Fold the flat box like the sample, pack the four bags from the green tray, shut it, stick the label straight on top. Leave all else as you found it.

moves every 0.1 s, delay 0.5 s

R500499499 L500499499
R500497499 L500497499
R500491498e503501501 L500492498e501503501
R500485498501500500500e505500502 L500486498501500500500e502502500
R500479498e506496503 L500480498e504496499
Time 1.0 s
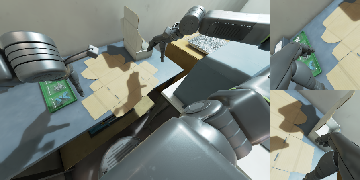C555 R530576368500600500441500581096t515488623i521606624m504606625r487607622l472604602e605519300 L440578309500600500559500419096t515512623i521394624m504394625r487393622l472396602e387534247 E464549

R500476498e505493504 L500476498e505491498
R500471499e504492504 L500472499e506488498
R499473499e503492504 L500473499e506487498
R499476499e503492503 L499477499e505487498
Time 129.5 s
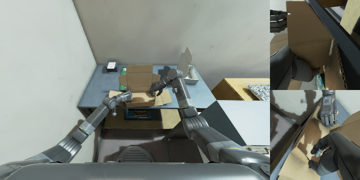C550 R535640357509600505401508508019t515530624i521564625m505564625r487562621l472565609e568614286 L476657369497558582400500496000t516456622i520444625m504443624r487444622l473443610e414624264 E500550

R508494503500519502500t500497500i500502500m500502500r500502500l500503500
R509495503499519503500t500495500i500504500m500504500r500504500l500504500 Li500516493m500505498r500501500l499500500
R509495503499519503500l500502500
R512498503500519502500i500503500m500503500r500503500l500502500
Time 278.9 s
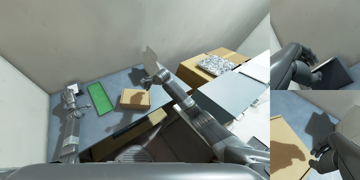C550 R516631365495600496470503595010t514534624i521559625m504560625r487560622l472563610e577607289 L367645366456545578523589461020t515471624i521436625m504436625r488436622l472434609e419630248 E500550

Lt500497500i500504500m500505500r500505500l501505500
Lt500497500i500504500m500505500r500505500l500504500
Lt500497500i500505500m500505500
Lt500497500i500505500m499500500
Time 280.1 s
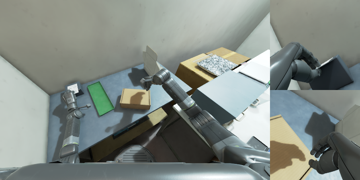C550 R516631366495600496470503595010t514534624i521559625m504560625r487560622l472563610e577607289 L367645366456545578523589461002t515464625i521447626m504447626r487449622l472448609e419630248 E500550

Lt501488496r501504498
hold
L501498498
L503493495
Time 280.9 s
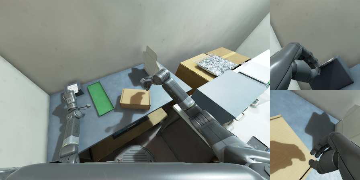C550 R516631365495600496470503595010t514534624i521559625m504560625r487560622l472563610e577607289 L367644366456545578522589461000t515461624i520448625m504448625r487450622l473452609e419630247 E500550

L521460504502506501500
L527465511505509501500
L535478511509509501500
L546489507514508501500e490499492
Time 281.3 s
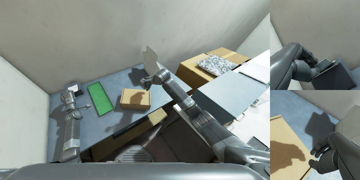C550 R516631365495600496470502595010t514534624i521559625m504560625r487560622l472563610e577607289 L370638361456546577523589461000t515459623i521448625m504449625r488453621l473452609e425632243 E500550

L553498502517506501500e494500492
L555501500517505501500e500500497
L556500500515505501500e506501501
L555499499511506501500
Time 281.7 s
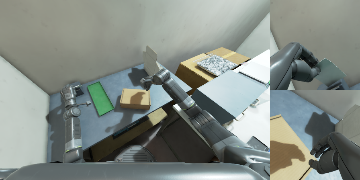C550 R516631365495600496470503595010t514534624i521559625m504560625r487560622l472563610e577607289 L382624365464540584518592464000t516460623i521449625m504449625r488454621l473452609e427632242 E500550

L542499499507505501500
L521499499
R500499499
hold
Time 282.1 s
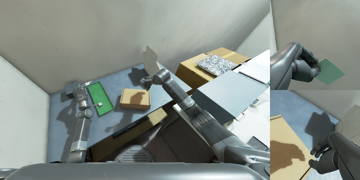C550 R516631366495600496470503595010t514534624i521559625m504560625r487560622l472563610e577607290 L404623366471519594515598485000t516460623i521449625m504449625r488454621l473452609e427632240 E500550

L499499499
hold
hold
hold
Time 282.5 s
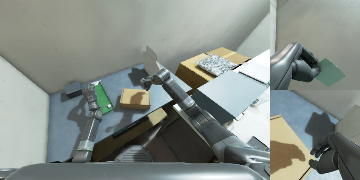C550 R516631365494600496470502595010t514534624i521559625m504560625r487560622l472563610e577607289 L416623366474513596513599490000t516460623i521449625m504449625r488454621l473452609e430632240 E500550

hold
L499499498
hold
L500499499
hold
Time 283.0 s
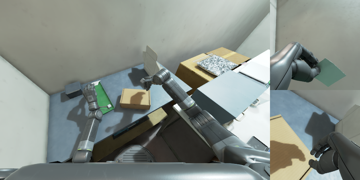C550 R516631365494600496470503595010t514534624i521559625m504560625r487560622l472563610e577607289 L416623366475513596513599490000t516460623i521449625m504449625r488454621l473452609e430632240 E500550

hold
Le489498501
Le478496501
Le471495502
Lt502490496i499509496r500499500e470494504
Le470493505
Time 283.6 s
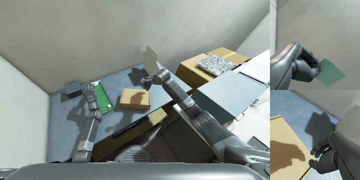C550 R516631365494600496470503595010t514534624i521559625m504560625r487560622l472563610e577607289 L415623366475513596513599490000t516460623i521449625m504449625r488454621l473452609e430632240 E500550

Le470491507
Le470489509
Le470487511
Le471486513
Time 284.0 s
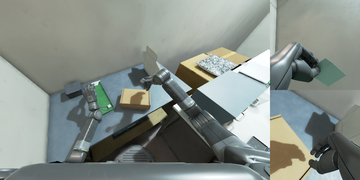C550 R516631365495600496470503595010t514534624i521559625m504560625r487560622l472563610e577607289 L415623366475513596513599490000t516460623i521449625m504449625r488453621l473452609e419630241 E500550

Le472485514
Le473484516
Le475483518
L514498497498502501500e485489512
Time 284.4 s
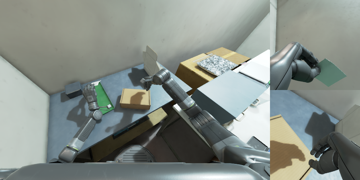C550 R516631366494600496470502595010t514534624i521559625m504560625r487560622l472563610e577607289 L415623366475513596513599490000t516460623i521449625m504449625r488453621l473452609e407626244 E500550

L535498494496504502500e499498504
L552497491494506502500e510506499
L556496491493507503500e514509498
L556497491493507503500e516510498
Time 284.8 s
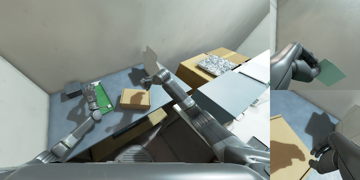C550 R516631365495600496470503595010t514534624i521559625m504560625r487560622l472563610e577607289 L415623366474513596514599490000t516460623i521449625m504449625r488453621l473452609e396619251 E500550

L555497491493507503500e518510499
L555497491493507503500e519510501
L553497491493507503500e521509502
L554497491493507502500e523509502
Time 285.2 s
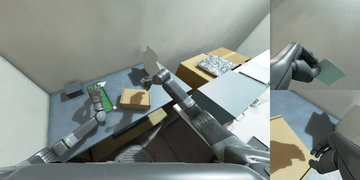C550 R516631365495600496470503595010t514534624i521559625m504560625r487560622l472563610e577607289 L433623363481520596509598482000t516460623i521449625m504449625r488453621l473452609e398620251 E500550

L554496491493507502500e526509503
L554497492493507503500e527509504
L554497492493507503500e529508505
L554497492493507502500
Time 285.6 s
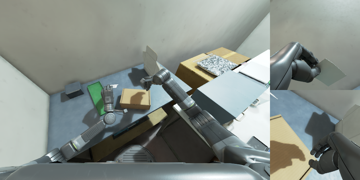C550 R516631365495600496470503595010t514534624i521559625m504560625r487560622l472563610e577607289 L456622360489529595503596471000t516460623i521449625m504449625r488453621l473452609e406625252 E500550

L554497491493507502500e529504510
L540498493495505502500e520501510
L518498496498503501500
L503499499
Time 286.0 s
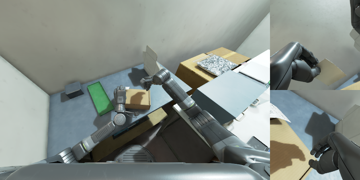C550 R516631365495600496470503595010t514534624i521559625m504560625r487560622l472563610e577607289 L479622356497539592496592461000t516460623i521449625m504449625r488453621l473452609e417628253 E500550

hold
hold
hold
L499501499
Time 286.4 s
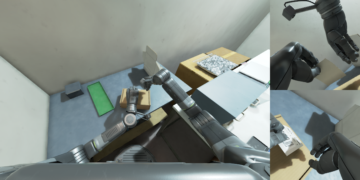C550 R516631365494600496470502595010t514534624i521559625m504560625r487560622l472563610e576607289 L496622354502545589491589455000t516460623i521449625m504449625r488453621l473452609e426630256 E500550

L498508498500498499500
L496516497500497498500
L497518496
L498517495500499499500
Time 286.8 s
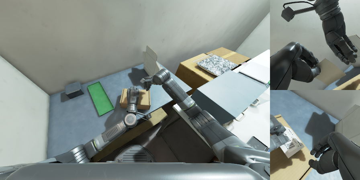C550 R516631365494600496470503595010t514534624i521559625m504560625r487560622l472563610e577607289 L496622354502545589491589455000t516460623i521449625m504449625r488453621l473452609e426629256 E500550

L499516493
L499516491
L499516490
L498517490
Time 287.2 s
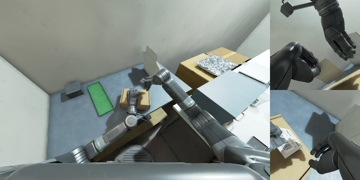C550 R516631365494600496470503595010t514534624i521559625m504560625r487560622l472563610e577607289 L495627353501545589494589455000t516460623i521449625m504449625r488453621l473452609e426630255 E500550

L498518490
L499517491
L499510495
L500503498
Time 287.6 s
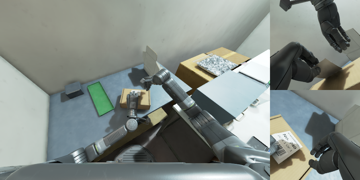C550 R516631365494600496470503595010t514534624i521559625m504560625r487560622l472563610e577607289 L494634350501545589494589455000t516460623i521449625m504449625r488453621l473452609e426630252 E500550

hold
hold
hold
R487502500501492500500
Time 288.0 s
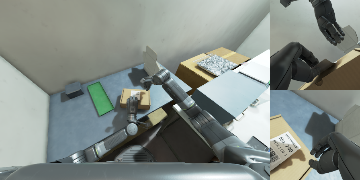C550 R516631365494600496470502595010t514534624i521559625m504560625r487560622l472563610e577607289 L494641347501545589494589455000t516460623i521449625m504449625r488453621l473452609e426631250 E500550

R474505501503485501500
R467507501504481501500
R469507501504481501500
R470508501503482501500
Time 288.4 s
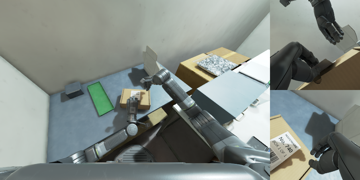C550 R516631365494600496470502595010t514534624i521559625m504560625r487560622l472563610e577607289 L494641347501545589494589455000t516460623i521449625m504449625r488452621l473452609e426631250 E500550

R474510501503485501500
R482513500502490501500
R492517498
R497518497
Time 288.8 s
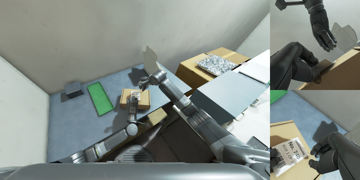C550 R505634366494600499448498585010t514534624i521559625m504560625r487560622l472563610e572607292 L494641347501545589494589455000t516460623i521449625m504449625r488452621l473452609e426631250 E500550

R499515497
R500509493
R500507488500500500500t501500500
R499506486
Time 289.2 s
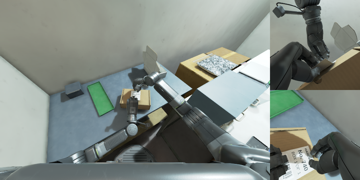C550 R497640367493600500435496576010t514534624i521559625m504560625r487560622l472563610e568607293 L494641347501545589494589455000t516460623i521449625m504449625r488452621l473452609e426631250 E500550

R499507486
R499509489t503494502m500500501 L499501500
R499511492t504492503 L500502501t501492498i499506498m500503499
R500511495t504491503 Lt500497499i500502499m500501500
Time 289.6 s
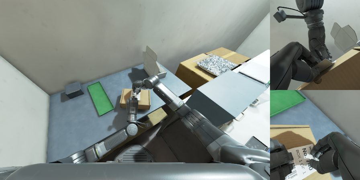C550 R497643365493600501436495576007t513537623i521559625m504559625r487560622l472563610e569609291 L494641347501545589494589455000t516460623i521449625m504449625r488452621l473452609e426631251 E500550

Rt504490503 Lt500501500i500499500m500499500r500501499
Rt505489504m499501502 Li500498500m500498500r500500499l500498500
Rt505488504 Lt500501500i500498500m500497500r500499499l500497500
Rt505487503m499502502 Lt500502500i500497500m500497500r500498500l500496500
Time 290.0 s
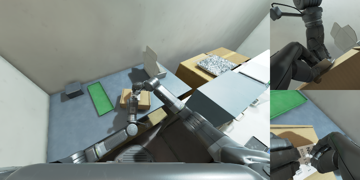C550 R496643362492600502436493576004t513540622i521559625m504559624r487560622l472563610e570611289 L494642347501545589494589455000t516460623i521450625m504449625r488451621l473452609e426631251 E500550

Rt504487503 Lt500506500i500492500m500493500r500494500l500494500
Rt504487502m500503501 L499500501t500508500i500492500m500492500r500491500l498489500
Rt503487502 Lt499509500r500491500l500490500
Rm501503501 Lt499508501i500497501r500494501l500493500
